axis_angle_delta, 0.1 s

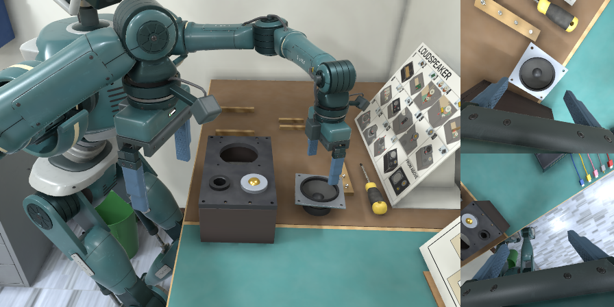R 382 -313 309, 0 0 -100, 0 -100 0, 110. L 558 53 129, 1 -1 -100, 58 -81 1, 104. Base. Camera 638 -690 656, -31 76 -57, 93 38 0

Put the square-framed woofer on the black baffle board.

right position: 0.0 0.0 0.0
left position: 0.3 0.3 -0.1; rotation: 0.64 -0.70 0.32 0.2
base: 0.0 0.0 0.0
